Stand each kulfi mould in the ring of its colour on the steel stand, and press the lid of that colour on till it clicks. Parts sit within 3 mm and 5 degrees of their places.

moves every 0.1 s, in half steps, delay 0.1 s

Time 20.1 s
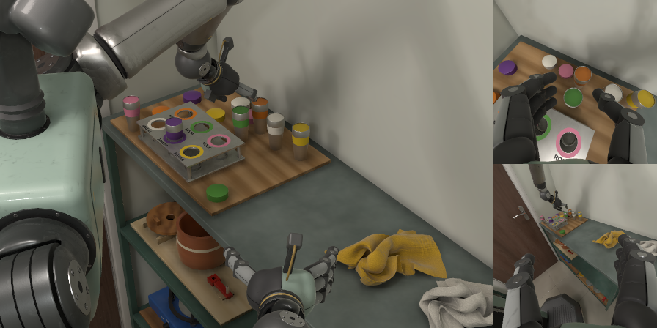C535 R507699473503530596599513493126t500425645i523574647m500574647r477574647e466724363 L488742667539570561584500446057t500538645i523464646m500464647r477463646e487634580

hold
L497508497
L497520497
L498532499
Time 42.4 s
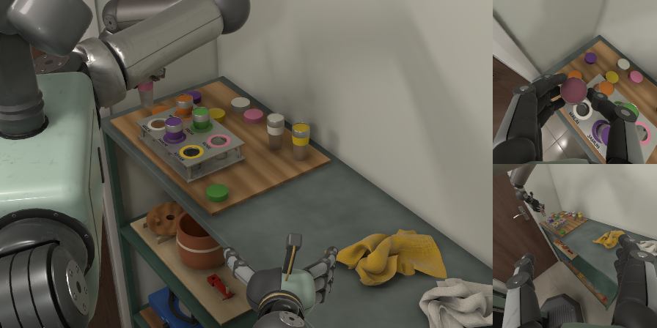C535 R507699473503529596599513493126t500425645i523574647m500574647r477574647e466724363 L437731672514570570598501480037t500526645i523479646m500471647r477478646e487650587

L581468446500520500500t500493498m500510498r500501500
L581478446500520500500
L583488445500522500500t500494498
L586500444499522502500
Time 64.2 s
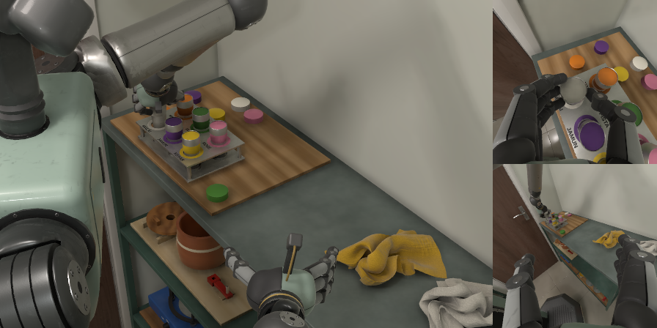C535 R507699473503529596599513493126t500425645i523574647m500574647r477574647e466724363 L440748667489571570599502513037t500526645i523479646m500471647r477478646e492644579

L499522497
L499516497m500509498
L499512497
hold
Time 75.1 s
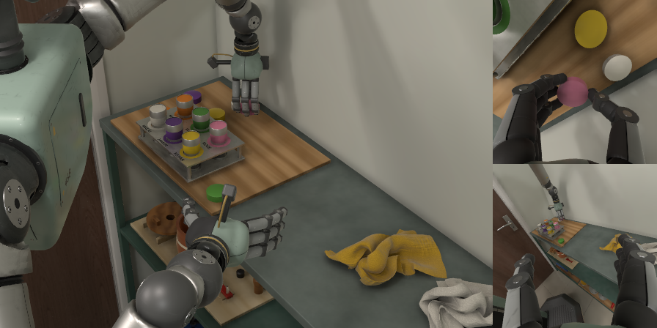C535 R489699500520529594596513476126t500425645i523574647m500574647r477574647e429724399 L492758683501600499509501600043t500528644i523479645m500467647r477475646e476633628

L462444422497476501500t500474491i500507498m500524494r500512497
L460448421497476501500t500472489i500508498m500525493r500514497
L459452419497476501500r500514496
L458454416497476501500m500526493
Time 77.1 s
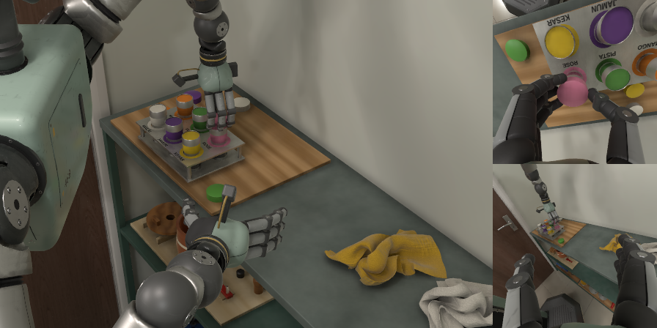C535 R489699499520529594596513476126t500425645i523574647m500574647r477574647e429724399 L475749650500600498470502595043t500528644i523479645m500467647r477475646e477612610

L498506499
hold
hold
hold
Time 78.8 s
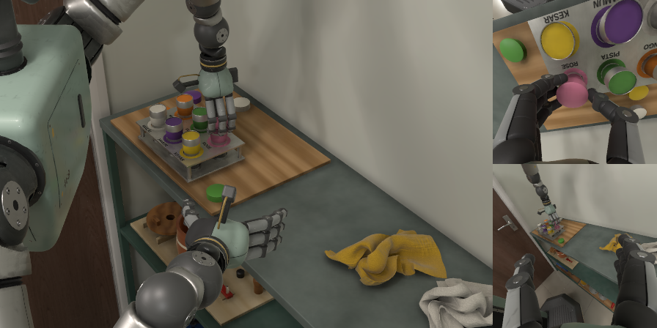C535 R489699499520529594596513476126t500425645i523574647m500574647r477574647e429724399 L476751650501600498470502596042t500527644i523480644m500467647r477474646e478614611

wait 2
Lt500481494i500505499m500515498r500509498
L497500501t500496499i500501500m500504500r500502500
L498498499t500501500i500499500m500499500r500499500
L498498499
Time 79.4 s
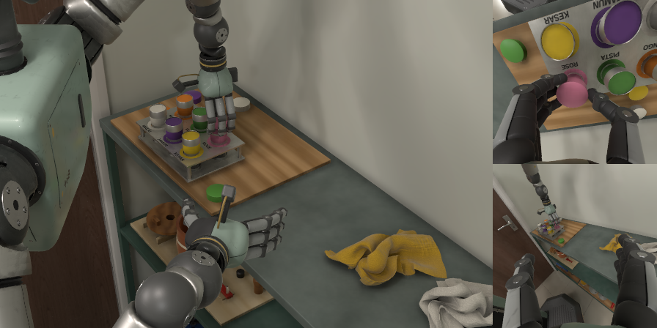C535 R489699499520529594596513476126t500425645i523574647m500574647r477574647e429724399 L475751650501600498471502596044t500528644i523479645m500466647r477474646e478614611

L498496499t500500499r500499500
Lt500501500i500499500m500499500r500499500
Lt500503500i500496500m500497500r500496500
Lt500508501i500487501m500493500r500491500
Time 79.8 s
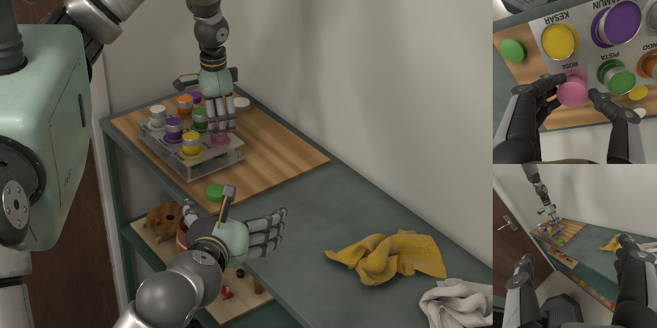C535 R489699499520529594596513476126t500425645i523574647m500574647r477574647e429724399 L475751650500600498470502596048t500530644i523478645m500464647r477472646e478614610

Lt500508501i500485501m500495500
Li500489501
L497494501t500502500i500496500m500501499r500499500
L497478501t500504500i500496500m500498499r500497500
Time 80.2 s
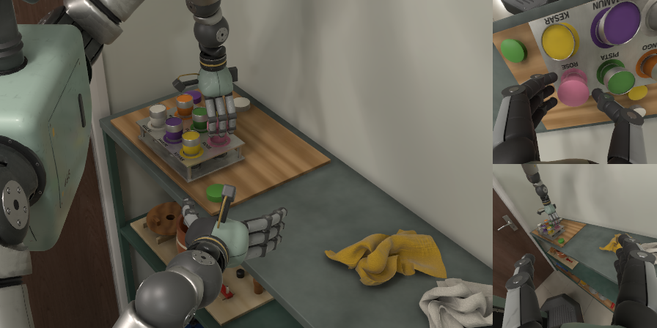C535 R489699499520529594596513476126t500425645i523574647m500574647r477574647e429724399 L475751650500600499470501596060t500537645i523464646m500460647r477464646e477614610

L497460503500498500500t500505500i500496501m500498500r500496501
L495456517500484500500t500504500m500498500
L493460536500470500500m500501500r500498500
L493474556500464500500i500499500m500502500
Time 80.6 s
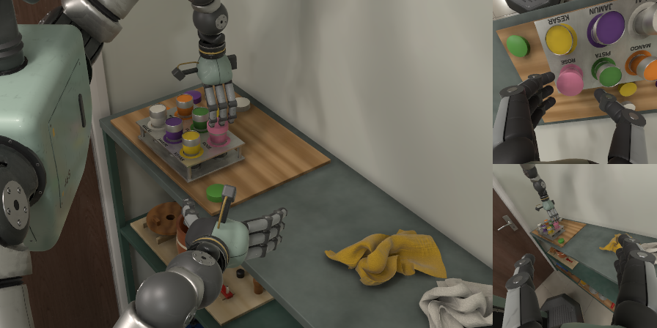C535 R489699499520529594596513476126t500425645i523574647m500574647r477574647e429724399 L475742654501600499460501591065t500541645i523461647m500458647r477460647e474608609

L494488569500464500500
L494500578500462500500
L493508580500462500500
L492514577502464501500e473528560
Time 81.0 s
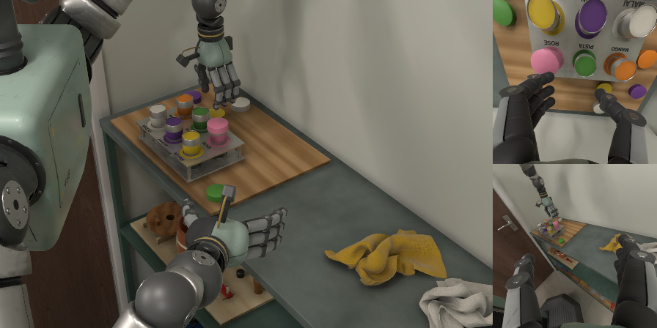C535 R489699500520529594596513476126t500425645i523574647m500574647r477574647e429724399 L474742670501600498436502577064t500541645i523460647m500460647r477460646e468611620

L493520576502462501500
L493528576502462501500
L494538574501462498500
L493550565501464498500
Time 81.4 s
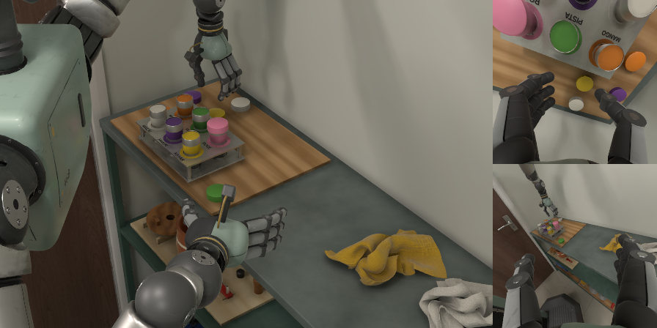C535 R489699499520529594596513476126t500425645i523574647m500574647r477574647e429724399 L472748687500600499417501556064t500541645i523460647m500460647r477460646e462620633

L494560554502466501500
L496554533502476501500
L497540512503486499500
L497520501
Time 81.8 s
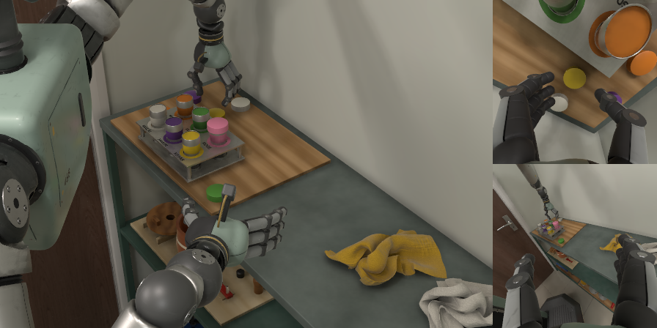C535 R489699500520530593596513476126t500425645i523574647m500574647r477574647e429724399 L472760695500600499408500539064t500541645i523460647m500460647r477460646e459631641

hold
hold
L499498497500500500500
hold
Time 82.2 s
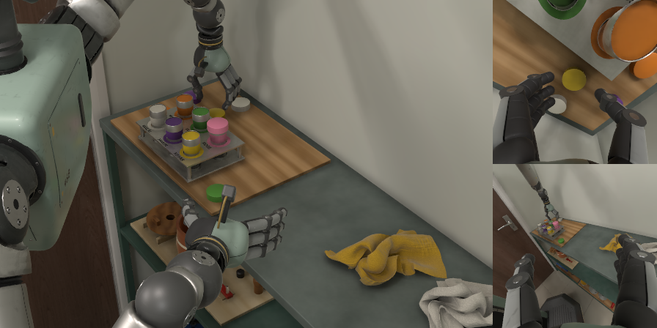C535 R489699499520529594596513476126t500425645i523574647m500574647r477574647e429724399 L472761695500600500408500539064t500541645i523460647m500460647r477460646e459631642

L499500497
L499510497
L498524495
L497536497500498500500
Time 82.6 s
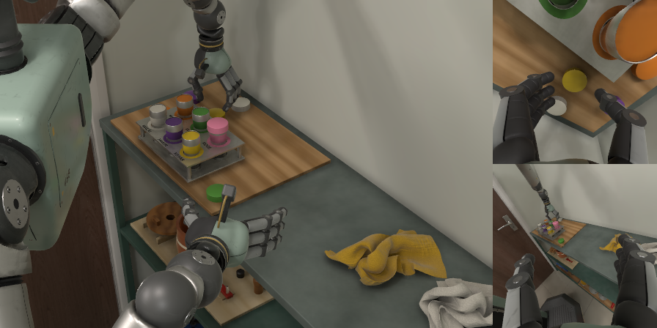C535 R489699499520529594596513476126t500425645i523574647m500574647r477574647e429724399 L472764695500600500408500539064t500541645i523460647m500460647r477460646e460634642

L497542497t500498500i500502500m500502500r500502500
L496536498i500501500m500501500r500501500
L498522499t500493500i500504500m500504500r500504500
L499508497t500499500i500501500m500501500r500501500
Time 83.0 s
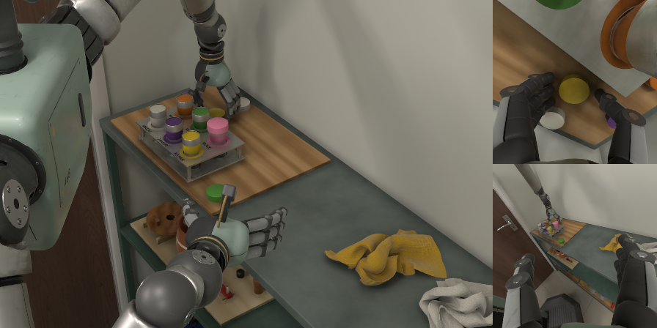C535 R489699500520530593596513476126t500425645i523574647m500574647r477574647e429724399 L472772695500600500408500538060t500539645i523461647m500461647r477462646e459640645

Li500501500m500501500r500501500
hold
Lt500498500i500502500m500502500r500502500
L498498499t500494500i500505500m500505500r500505500
Lt500491500i500509500m500509500r500508500
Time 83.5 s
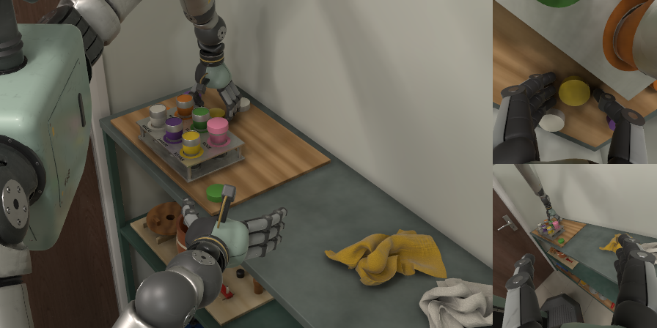C535 R489699500520529594596513476126t500425645i523574647m500574647r477574647e429724399 L472772694500600500408500538057t500538645i523463647m500463647r477463646e460640645

Lt500489500i500511500m500511500r500510500
Lt500489500i500511500m500512500r500511500
Lt500491498i500503499m500505499r500503499
Lt500480493i500506497m500511497r500506498
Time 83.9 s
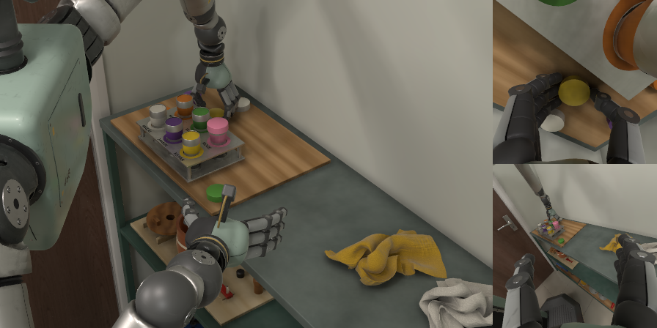C535 R489699500520529594596513476126t500425645i523574647m500574647r477574647e429724399 L472772694500600500408500538045t500531646i523475647m500468648r477474647e459640645

Lt500471488i500510496m500518495r500509497
Lt500474489m500521494
Lt500473489i500514496m500527492r500513496
Lm500527493
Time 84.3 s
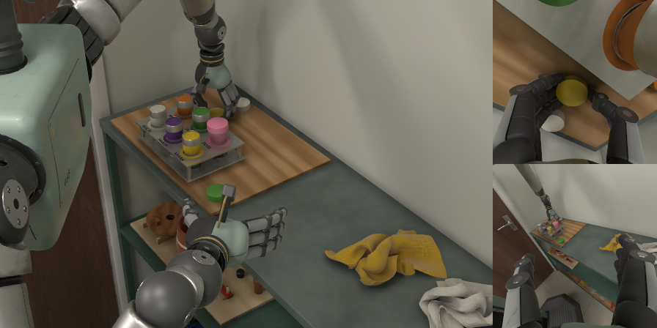C535 R489699500520530594596513476126t500425645i523574647m500574647r477574647e429724399 L472772694500600500408500538043t500526643i523476645m500466647r477475645e459640645

hold
Lr500512497
hold
hold
L499498497
hold
L499496497
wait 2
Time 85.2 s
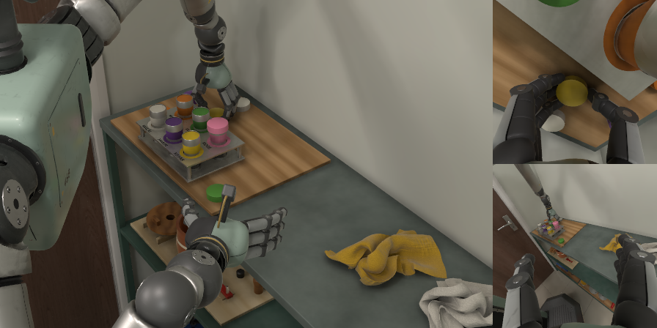C535 R489699500520529594596513476126t500425645i523574647m500574647r477574647e429724399 L472772694500600500408500538042t500526644i523476645m500466647r477476645e460640645

hold
L497478497
L496456494500502500500
L496432485
L492416473500504500500
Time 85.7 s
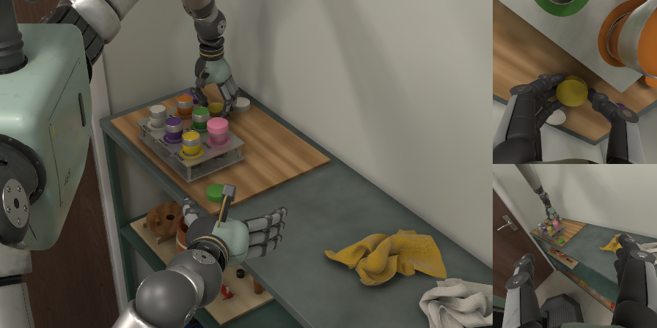C535 R489699500520530594596513476126t500425645i523574647m500574647r477574647e429724399 L472764693500600500408500539042t500526644i523476645m500466647r477476645e460633642

L489414451499506497500
L483422435498506499500
L480434421498506499500
L478446412500508500500
